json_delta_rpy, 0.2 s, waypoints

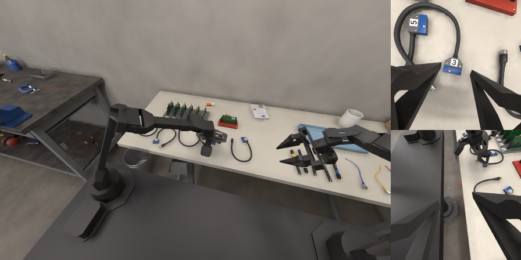R 270 -204 205, -2 71 -70, 99 12 9, 54. L 425 66 39, 46 -7 -88, -9 -100 4, 48. Camera -128 21 659, 69 18 -71, 26 -97 0

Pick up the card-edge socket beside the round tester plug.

{"right": {"position": {"x": 0.1, "y": 0.0, "z": 0.0}}, "left": {"position": {"x": -0.3, "y": 0.0, "z": -1.3}, "rotation": {"roll": 0.2, "pitch": 0.2, "yaw": 0.1}}}
